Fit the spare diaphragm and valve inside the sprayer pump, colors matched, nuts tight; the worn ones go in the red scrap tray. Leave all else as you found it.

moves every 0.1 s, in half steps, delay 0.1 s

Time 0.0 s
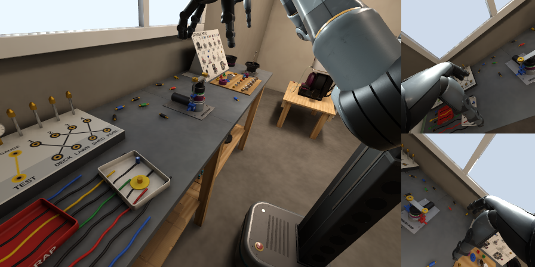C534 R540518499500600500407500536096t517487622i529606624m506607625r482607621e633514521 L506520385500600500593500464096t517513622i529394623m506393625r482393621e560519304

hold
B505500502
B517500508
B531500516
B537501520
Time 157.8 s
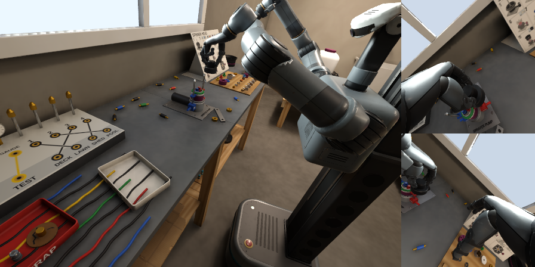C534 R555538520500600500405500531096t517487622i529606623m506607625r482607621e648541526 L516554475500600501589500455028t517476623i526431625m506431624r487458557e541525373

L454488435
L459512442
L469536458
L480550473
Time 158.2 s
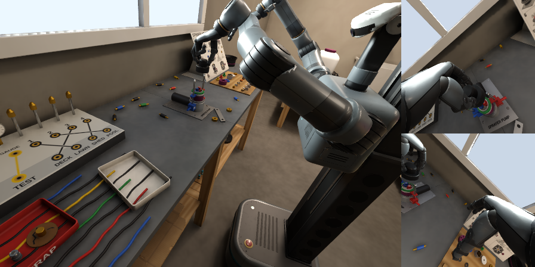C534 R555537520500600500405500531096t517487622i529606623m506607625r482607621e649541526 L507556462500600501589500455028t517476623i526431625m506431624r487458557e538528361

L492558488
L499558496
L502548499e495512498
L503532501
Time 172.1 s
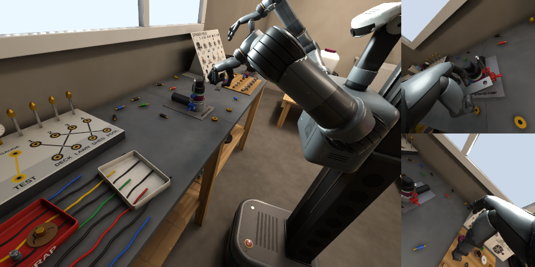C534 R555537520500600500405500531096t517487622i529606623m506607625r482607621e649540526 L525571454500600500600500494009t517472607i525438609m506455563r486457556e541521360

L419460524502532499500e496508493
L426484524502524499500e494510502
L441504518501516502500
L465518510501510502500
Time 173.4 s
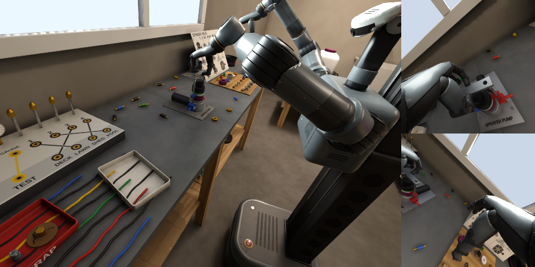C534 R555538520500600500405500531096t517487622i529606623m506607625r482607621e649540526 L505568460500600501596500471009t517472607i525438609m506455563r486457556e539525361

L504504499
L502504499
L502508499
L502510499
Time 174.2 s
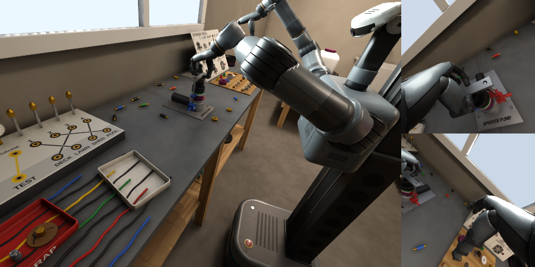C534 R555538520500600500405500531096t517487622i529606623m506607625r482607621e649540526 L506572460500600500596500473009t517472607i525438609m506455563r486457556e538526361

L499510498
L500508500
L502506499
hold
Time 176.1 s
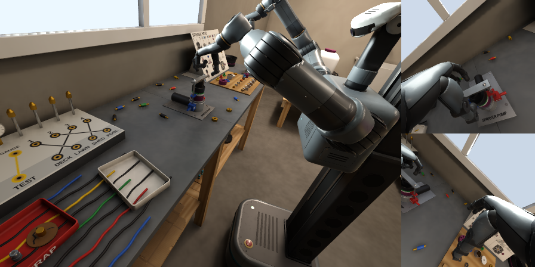C534 R555538520500600500405500531096t517487622i529606623m506607625r482607621e649540526 L515563462499600501594501466040t517492616i527415619m506456572r487459565e541522360

L603512517500524500500r500501502
L599532517500526500500
L591554517501528502500e496508508
L581572514501528502500e492516509
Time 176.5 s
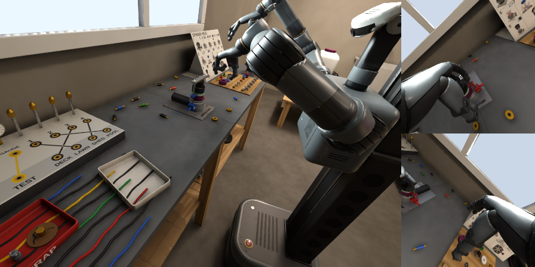C534 R555538520500600500405500531096t517487622i529606623m506607625r482607621e649540526 L537570466498600502585503448041t517492618i527415619m506456575r487460567e540522361

L565586509500526500500e486528509
L548592509502524499500e484536510
L529588505502518499500
L515576501500514500500
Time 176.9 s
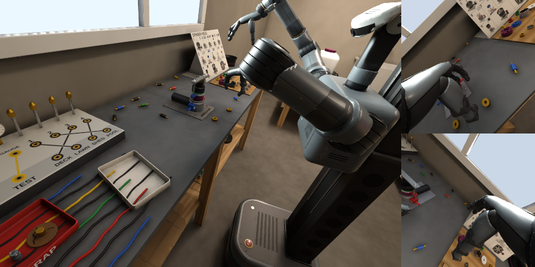C534 R555538520500600500405500531096t517487622i529606623m506607625r482607621e649541526 L547589468497600502575504434041t517492618i527415619m506456575r487460567e537529364

L506558500500508500500
L502538499
L502518499
hold
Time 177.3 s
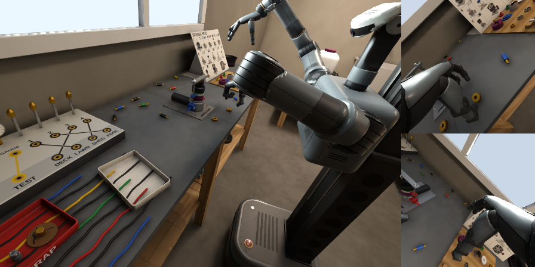C534 R555538520500600500405500531096t517487622i529606623m506607625r482607621e649541526 L548598468497600502573504431041t517492618i527415619m506456575r487460567e536534365

L500500500
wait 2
Lt500502501i500497502m500500504
Lt500508504i501490505m500495523
Lt500513505i501484505m500476542
Lt500517503i501487503m500445543
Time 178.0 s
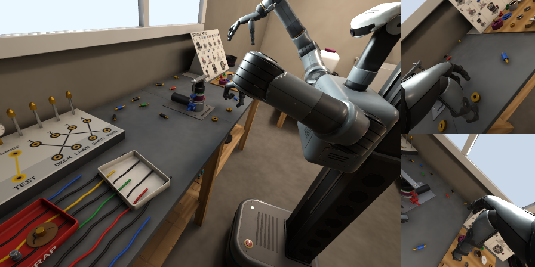C534 R555538520500600500405500531096t517487622i529606623m506607625r482607621e649541526 L548598468497600502573504431050t516497621i528407623m506455589r487460567e536534365

Li501490499m500444526
Lt501507499m500462507
Lm500482500
Lm500493500
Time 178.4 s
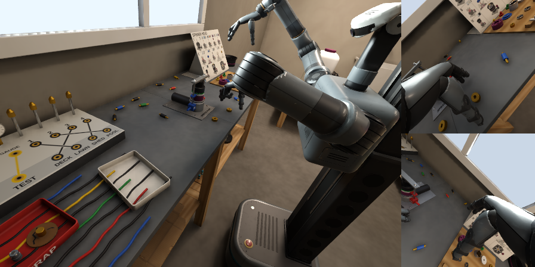C534 R555538520500600500405500531096t517487622i529606623m506607625r482607621e649541526 L548598468497600502573504431096t517512622i529398625m506398624r487460567e536534365

L500500500500502500500t500498500i500501500m500505500
L498508501t500493502i499506500m500512500
L497516499t500488502i499510500m500512500
L497520499t500485501m500512500
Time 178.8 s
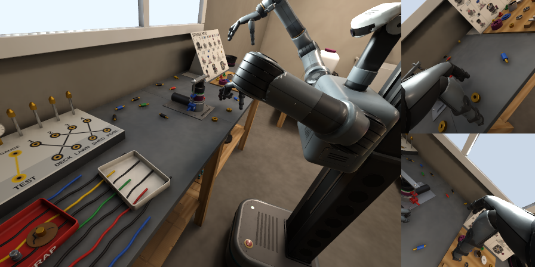C534 R555538520500600500405500531096t517487622i529606623m506607625r482607621e649541526 L548599468497600502572503431089t517508623i528403626m506403625r487460567e535535365

L498520501t500488500i499508499m500512500
L498520501t500491499i499509499m500512500e499504504
L500520500t499490500i499510500m500512500
L500518500t499488500i499512500m500512500
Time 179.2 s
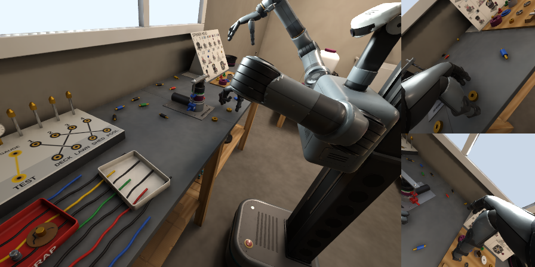C534 R555538520500600500405500531096t517487622i529606623m506607625r482607621e649541526 L547604468497600502572503431061t517493624i527415625m506417625r487460567e535537365

L499518498t500489500i499512500m500511500
L499510498t500491500i500505500m500505500
Lt500497500i499505500m500503500
L500502500t500497500
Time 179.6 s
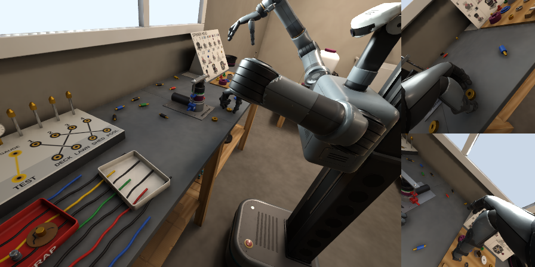C534 R555537520500600500405500531096t517487622i529606623m506607625r482607621e649541526 L547606468497600502572503431039t517482624i526426625m506428625r487460567e535538366

Lt500496500
Lt500499500m500501500
Lt501494499i500503499m500503499r500500499
Lt501489498i500506499m500506499r500500497
Lt501485497i499507498m500507498
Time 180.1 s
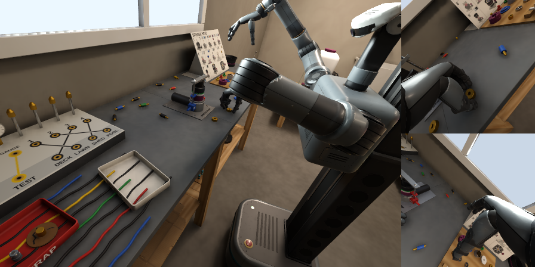C534 R555538520500600500405500531096t517487622i529606623m506607625r482607621e649541526 L548606468497600502572503431033t517480624i526430624m506431624r487460566e535538366

L500502500502500499500i500506499m500506499r500500497
Lt501492498i500505499m500505499r500500497
Lr500500497
Lt501493499i500505500m500505499r500500497
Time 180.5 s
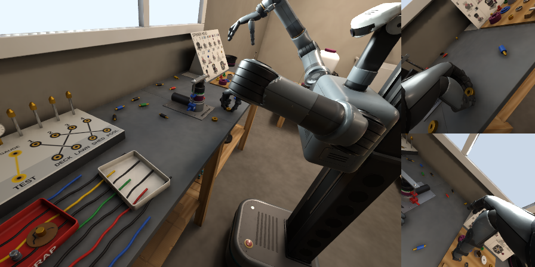C534 R555538520500600500405500531096t517487622i529606623m506607625r482607621e649541526 L548607468498600503572504431019t517471622i525436624m506435624r487460562e535538365

Lr500500497
Lt500491498m500505498
Lt500490498i500506499m500506499r500499498
hold
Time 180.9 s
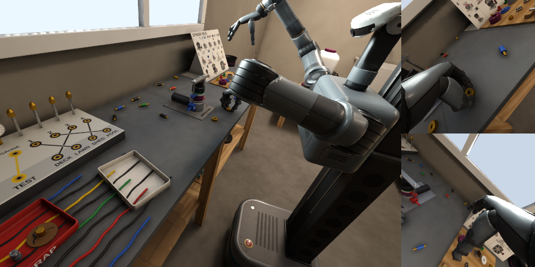C534 R555538520500600500405500531096t517487622i529606623m506607625r482607621e649541526 L548607468498600503572504431018t517471622i525437624m506436624r487460559e535538365

L500494500
L498478501t502489498m500506498r500499499
L494456502
L487434500
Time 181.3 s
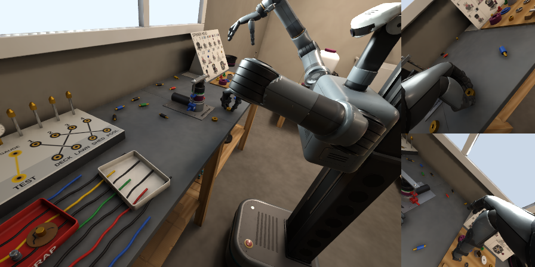C534 R555538520500600500405500531096t517487622i529606623m506607625r482607621e649541526 L547604468498600503572504431018t517471623i525437625m506437625r487458557e535536364

L477418501e511460483
L463412504e513458483
L453410506e514464485
L443414507498500501500
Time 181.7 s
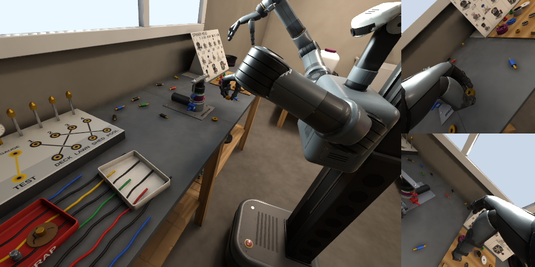C534 R555537520500600500405500531096t517487622i529606623m506607625r482607621e649540526 L541586468498600503572504431018t517471623i525437625m506437625r487458557e537528360

L435420508
L429426508
L424434507
L424446507
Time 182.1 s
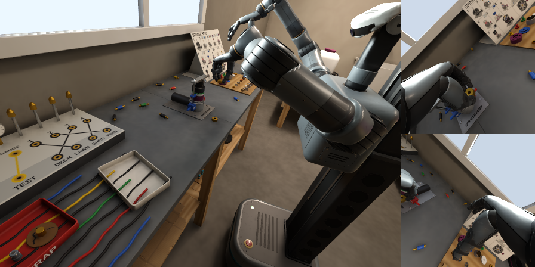C534 R555538520500600500405500531096t517487622i529606623m506607625r482607621e649540526 L527569470498600502572503431018t517471623i525437625m506437625r487458557e539525360

L430460507e503494509
L445480506
L461496505
L479514501
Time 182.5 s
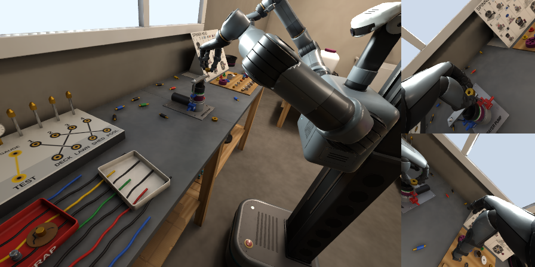C534 R555538520500600500405500531096t517487622i529606623m506607625r482607621e649540526 L513562471498600502572503431018t517471623i525437625m506437625r487458557e539525362

L492518501
hold
hold
hold
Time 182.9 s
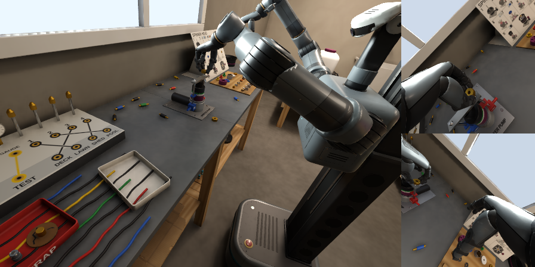C534 R555538520500600500405500531096t517487622i529606623m506607625r482607621e649540526 L511564472498600502572503431018t517471623i525437625m506437625r487458557e538526362

hold
hold
L501502496
L502502495
L503504497
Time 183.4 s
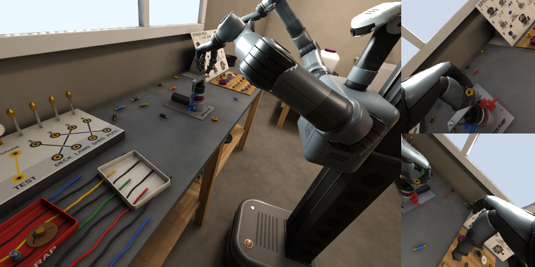C534 R555538520500600500405500531096t517487622i529606623m506607625r482607621e649540526 L511564471498600502572503431018t517471623i525437625m506437625r487458557e538526362

hold
L500506500
L500508500
L501508497t500489497r500499499
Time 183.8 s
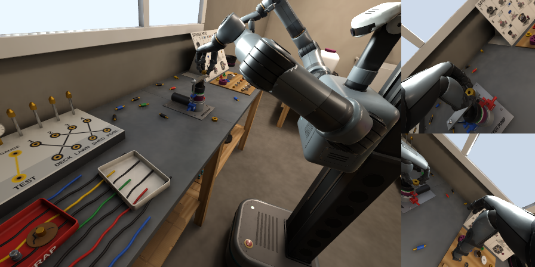C534 R555538520500600500405500531096t517487622i529606623m506607625r482607621e649540526 L512565471498600502572503431018t517471623i525437625m506437625r487458557e538527362

L501510497500502500500
L498508501500516500500
L496502499500530500500
L497502499502536499500
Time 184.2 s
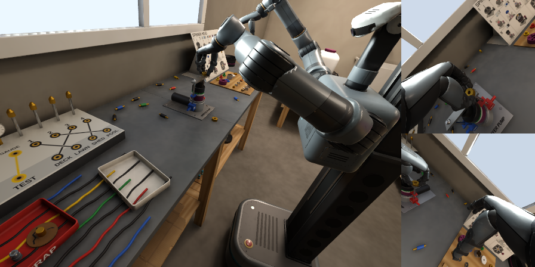C534 R555537520500600500405500531096t517487622i529606623m506607625r482607621e649540526 L512566471498600502566503425018t517472623i525437625m506437624r486457556e537529360

L497502499500536500500
L496502499500536500500e496512493
L496502499500538500500
L496502499500538500500
